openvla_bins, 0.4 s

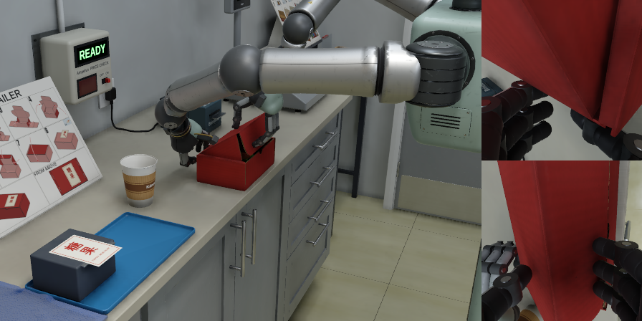R 20 -77 1692, -43 76 50, 81 57 -17, 57, tips 0 -37 145, 23 37 146, 0 37 146, -23 37 146. L -125 -20 1744, 20 41 89, -35 88 -33, 16, tips 0 18 144, 23 -16 146, 0 -16 147, -23 -16 146. Base. Camera 1598, 2 -93 -37

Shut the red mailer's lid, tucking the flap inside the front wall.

126 130 130 128 128 128 111 128 128 128 128 128 128 128 128 128 128 127 129 128 128 128 128 128 128 31 128 128 128 128 128 129 128 128 128 128 128 128 128 128 128
